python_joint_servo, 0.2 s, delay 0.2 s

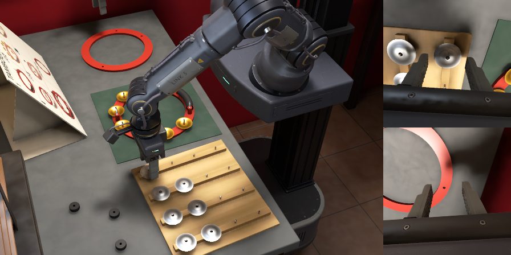R joints 20 27 -7 99 -21 47 -24, 430 -402 911, 0 0 -100, 21 -98 0, 44. L joints 16 42 11 99 -41 44 26, 479 261 847, 0 0 -100, 5 -100 0, 56. Torso joints 529. Camera 681 1041 1766, -27 -66 -70, -93 37 0
right.servo_j([0.342, 0.464, -0.115, 1.731, -0.363, 0.824, -0.424])
right.gripper.move(0.044)
left.servo_j([0.287, 0.730, 0.199, 1.734, -0.718, 0.771, 0.453])
left.gripper.move(0.056)
torso.move(0.529)

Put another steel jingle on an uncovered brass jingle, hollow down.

left.servo_j([0.284, 0.772, 0.177, 1.727, -0.737, 0.732, 0.468])
left.gripper.move(0.039)
